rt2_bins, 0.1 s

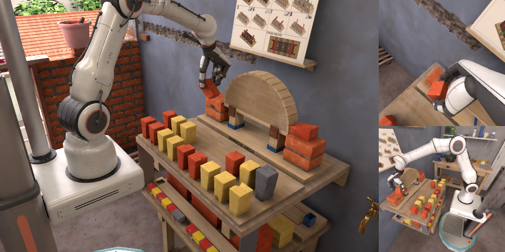R 696 212 228, -19 6 -98, 97 18 -17, 50, tips 21 31 176, 33 102 178, 8 102 177, -15 61 79, -31 60 72. Base. Camera -155 -823 709, 52 72 -46, 81 -58 -1

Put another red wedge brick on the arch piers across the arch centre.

0 138 136 127 117 125 128 190 128 128 128 128 128 128 128 128 128 128 128 128 128 128 128 128 128 128
